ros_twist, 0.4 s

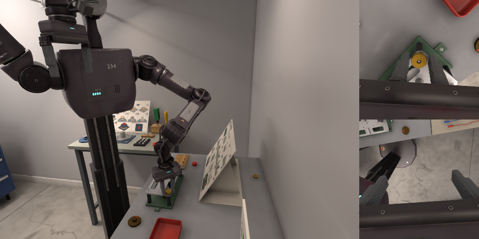R 334 -137 605, 0 0 -100, 59 -81 0, 110. L 351 126 84, 0 0 -100, -21 -98 0, 32. Base. Camera 962 -231 622, -78 56 -30, 60 80 -5

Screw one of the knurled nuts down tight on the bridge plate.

right_twist: {linear: {x: 0.000, y: 0.000, z: 0.000}, angular: {x: 0.00, y: 0.00, z: 0.00}}
right_gripper: {position: 0.110}
left_twist: {linear: {x: 0.000, y: 0.000, z: 0.000}, angular: {x: 0.00, y: 0.00, z: 0.77}}
left_gripper: {position: 0.018}
cmd_vel: {linear: {x: 0.000, y: 0.000}, angular: {z: 0.000}}
